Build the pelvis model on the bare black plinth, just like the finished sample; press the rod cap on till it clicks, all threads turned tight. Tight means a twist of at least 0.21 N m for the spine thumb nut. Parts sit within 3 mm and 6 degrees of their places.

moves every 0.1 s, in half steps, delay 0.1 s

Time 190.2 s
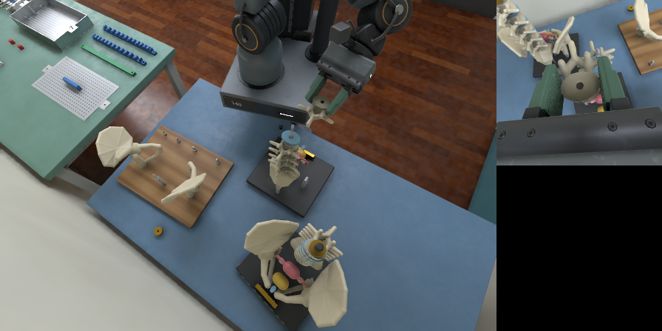C566 R529612329442551436425500567041e500542405

R458500478
R445500475
R446502476
R459506483
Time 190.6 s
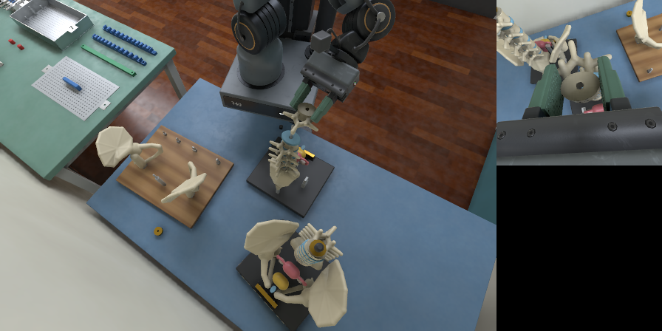C566 R519612324443551436426500567041e497542407

R475508489
R488512495
R494518498
R499532499
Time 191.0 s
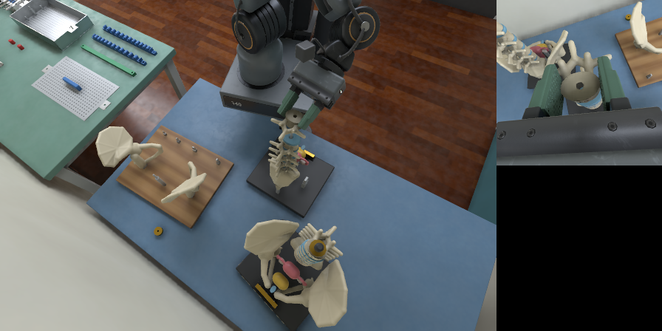C566 R514614322443551436425500567041e496542408

R500546500
R503552500
R503548500
R500536500
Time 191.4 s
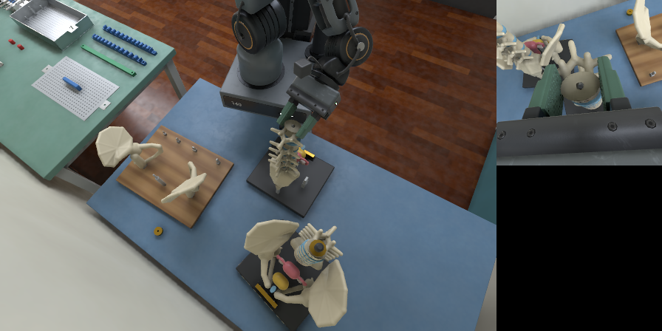C566 R514624322442551436426500567041e501542403

R500522500
R500510500
hold
hold
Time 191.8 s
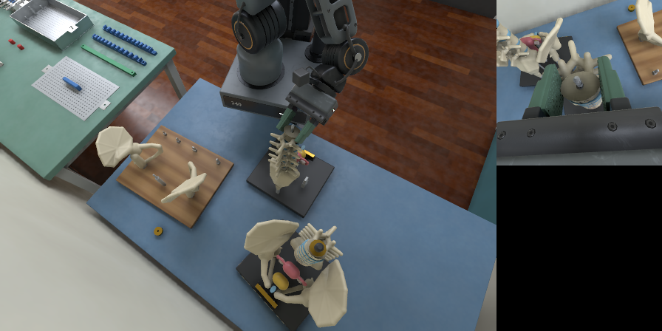C566 R514628322442551436426500567041e504542399

R501500499500500500510
hold
hold
R501498499
hold
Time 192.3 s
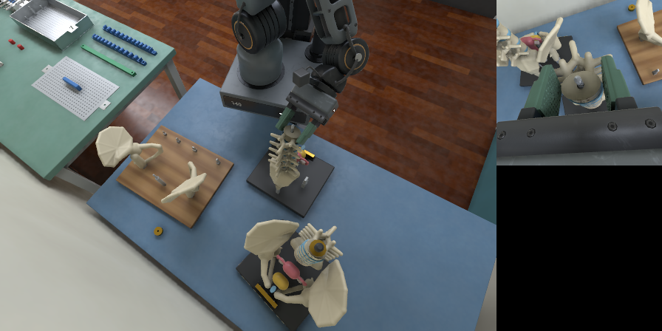C566 R514628322442551436426500567051e504542399

hold
R500498503
R511490515
R523480528
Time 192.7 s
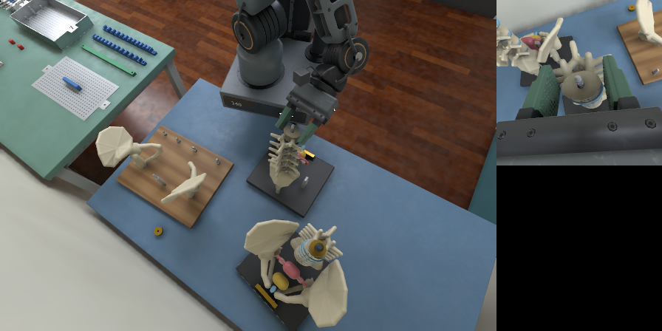C566 R515628323442551436426500567051e504542399

R533470538
R530460535501504499500
R497452497509516492500
R458450457519528488500
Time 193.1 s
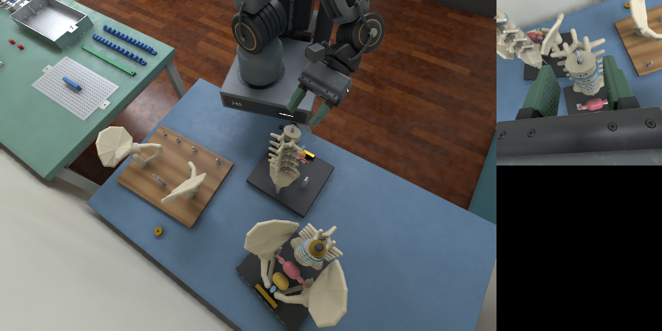C566 R521620329442552438427500568051e500542404

R418466438525532487500
R396490440528530490500
R385518449528526493500
R386544457529524494500
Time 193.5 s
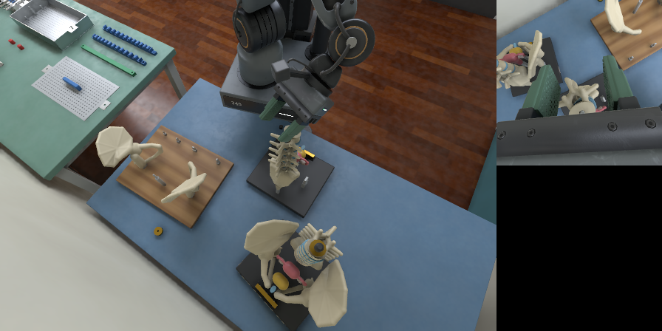C566 R503615317436567463444492582051e500542403

R390564464530522497500
R395574468527518497500
R399582472525516496500
R402586475524516497500
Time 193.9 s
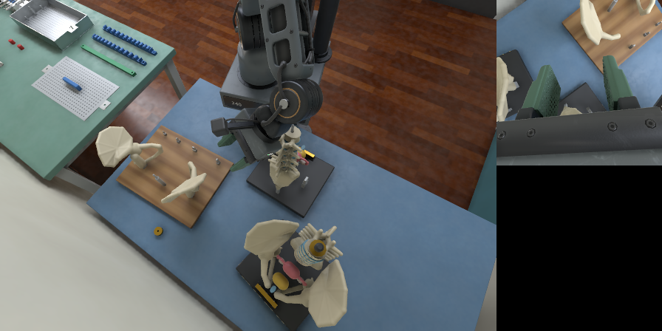C566 R479629309435575488456475586051e502544387

R404590476522514496500
R405590477521512494500
R410586481517510493500
R418578484512508495500
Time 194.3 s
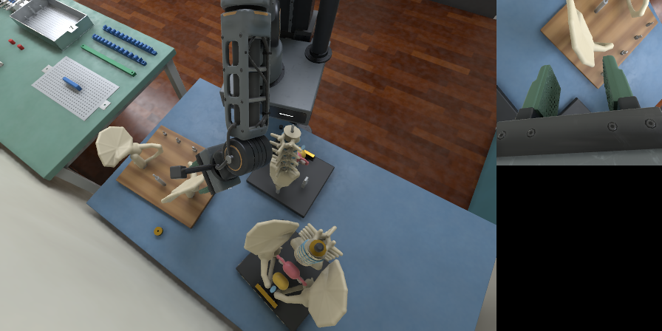C566 R458648304437578508464462585051e496553366

R437560490510506498500
R456542493507502498500
R477522496
R493506499500500500500
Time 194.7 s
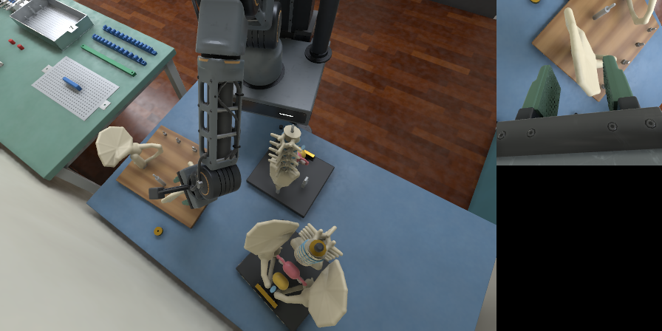C566 R446660301440578516466458584051e488562355

hold
hold
R490518505500500500486
R481534510
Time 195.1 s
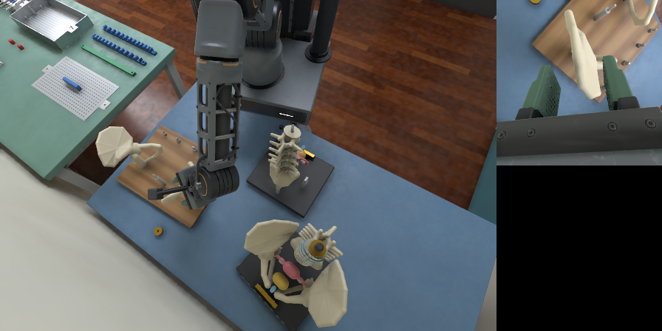C566 R446660301440578515466458584051e488562354

R472544510
R469544510
R475536507
R482524505
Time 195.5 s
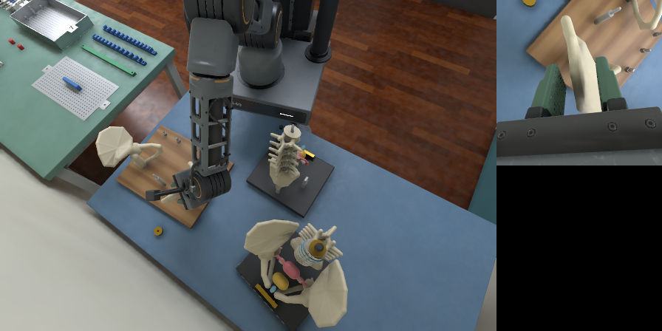C566 R440670304440578516467457584037e484566351

R490512502
hold
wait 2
R500500500500500500463
hold
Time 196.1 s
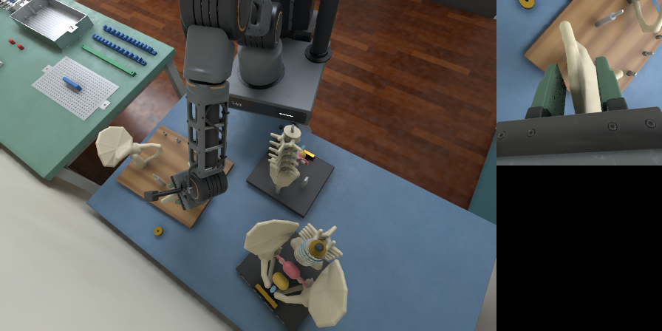C566 R438672304440578516467458584037e482568349

hold
hold
hold
hold
hold
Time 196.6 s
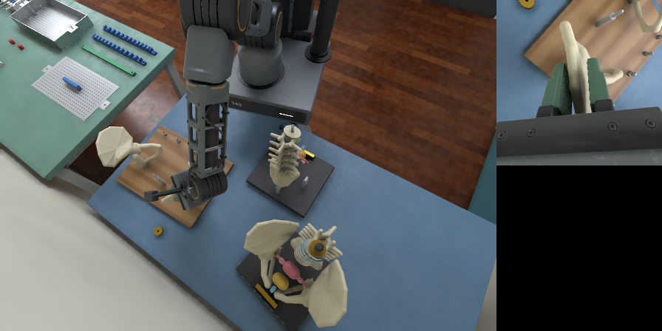C566 R438672304440578516467458584016e482568349

hold
hold
R500500500
R500490500
R500472500
